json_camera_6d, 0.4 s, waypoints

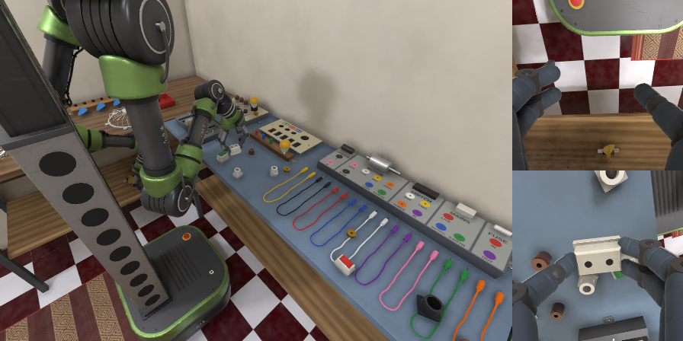R -85 -93 911, 0 76 65, -89 29 -35, 35, tips 0 -25 145, 12 26 147, -12 27 146. L -503 76 1122, 0 76 65, -84 35 -41, 69, tips 0 44 145, 12 -42 147, -12 -42 147. Base. Camera 1413, 0 -76 -65
{"right": {"position": [-0.085, -0.093, 0.911], "rotation": [0.456, 0.577, -0.678, -0.890, 0.292, -0.350], "gripper": 0.035, "thumb": [0.000, -0.025, 0.145], "index": [0.012, 0.026, 0.147], "middle": [-0.012, 0.027, 0.146]}, "left": {"position": [-0.503, 0.076, 1.122], "rotation": [0.541, 0.550, -0.636, -0.841, 0.352, -0.411], "gripper": 0.069, "thumb": [0.000, 0.044, 0.145], "index": [0.012, -0.042, 0.147], "middle": [-0.012, -0.042, 0.147]}, "base": [0.000, 0.000, 0.000]}

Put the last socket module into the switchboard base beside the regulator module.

{"right": {"position": [-0.205, -0.203, 1.010], "rotation": [0.572, 0.530, -0.626, -0.820, 0.364, -0.442], "gripper": 0.020, "thumb": [0.000, -0.012, 0.141], "index": [0.012, 0.014, 0.144], "middle": [-0.012, 0.015, 0.143]}, "left": {"position": [-0.504, 0.076, 1.122], "rotation": [0.541, 0.550, -0.636, -0.841, 0.353, -0.410], "gripper": 0.070, "thumb": [0.000, 0.045, 0.145], "index": [0.012, -0.043, 0.147], "middle": [-0.012, -0.043, 0.147]}, "base": [0.000, 0.000, 0.000]}
